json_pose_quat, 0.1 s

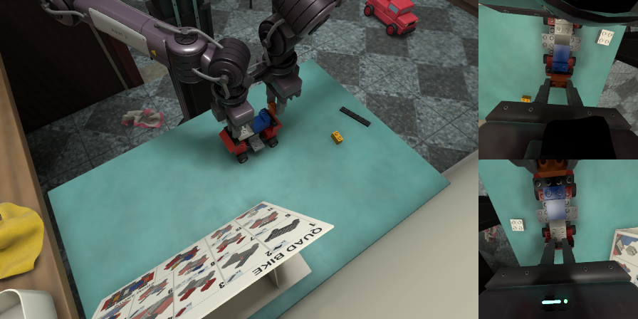R 319 -77 99, 0 0 -100, 100 -5 0, 14. L 328 42 123, 1 5 -100, -100 5 0, 31. Base. Camera 651 -261 644, -41 24 -88, 54 84 -2
{"right": {"position": [0.319, -0.077, 0.099], "rotation": [0.001, -0.724, -0.689, -0.001], "gripper": 0.014}, "left": {"position": [0.328, 0.042, 0.123], "rotation": [0.019, -0.689, 0.725, 0.016], "gripper": 0.031}, "base": [0.000, 0.000, 0.000]}

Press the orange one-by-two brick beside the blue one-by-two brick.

{"right": {"position": [0.319, -0.078, 0.099], "rotation": [0.001, -0.725, -0.689, 0.000]}, "left": {"position": [0.327, 0.040, 0.122], "rotation": [0.020, -0.689, 0.724, 0.017], "gripper": 0.021}}
